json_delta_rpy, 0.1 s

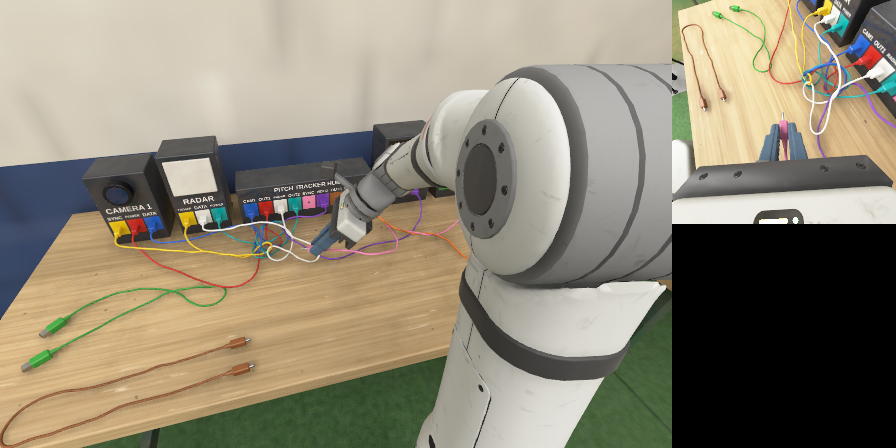R 480 73 107, 17 61 -78, 96 -27 -1, 12. Base. Head -12 38. Camera 8 133 530, 77 -16 -61, -20 -98 0

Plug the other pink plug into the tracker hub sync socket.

{"arm": {"position": {"x": 14.7, "y": -1.6, "z": 0.2}, "rotation": {"roll": 0.1, "pitch": 0.4, "yaw": -6.3}, "grip": 0.00}}
